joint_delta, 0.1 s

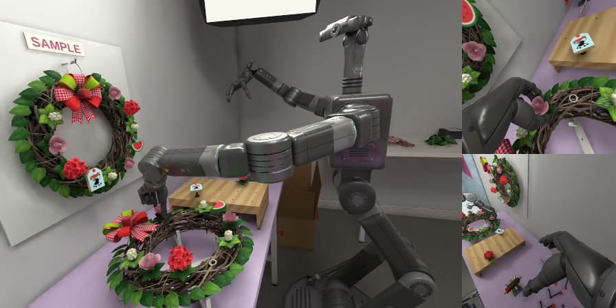R joints 106 53 -65 68 -66 91 -171, 500 -291 377, -21 43 -88, 90 43 0, 96, tips 15 -12 123, 21 106 124, 4 106 125, -13 107 122, -28 104 102. L joints 84 51 -88 57 111 -55 -40, 608 381 46, 0 0 -100, -79 61 0, 24, tips 15 -23 124, 24 -68 125, 6 -57 126, -10 -42 59, -22 -41 54. Torso joints 361. Base. Camera 170 911 404, 31 -91 -27, -95 -30 -7

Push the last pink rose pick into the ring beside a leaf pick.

L502500501499500498501530t500515500i500486500m500473499r500501504l500501504 B500500500
